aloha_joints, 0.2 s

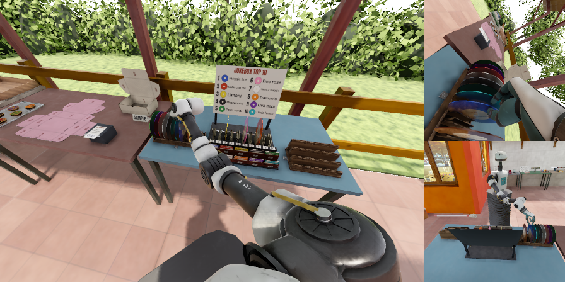R joints 52 4 61 17 -62 -50, 737 -243 182, 39 -24 -89, 75 64 16, 2, tips 15 35 124, 16 59 125, 6 44 74, -10 40 66, -22 39 60. Torso joints 355. Base. Head -32 43. Camera 79 -47 680, 60 -38 -70, -52 -85 2
[0.913, 0.062, 1.064, 0.296, -1.075, -0.874, 0.02, 0.015, 0.035, 0.124, 0.016, 0.059, 0.125, 0.006, 0.044, 0.074, -0.010, 0.040, 0.066, -0.022, 0.039, 0.060, 0.355, 0.000, 0.000, 0.000, -0.550, 0.751]

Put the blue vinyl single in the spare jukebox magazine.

[0.906, 0.062, 1.058, 0.298, -1.062, -0.879, 0.00, 0.015, 0.038, 0.124, 0.016, 0.054, 0.125, 0.006, 0.044, 0.074, -0.010, 0.040, 0.066, -0.021, 0.039, 0.060, 0.355, 0.000, 0.000, 0.000, -0.550, 0.751]
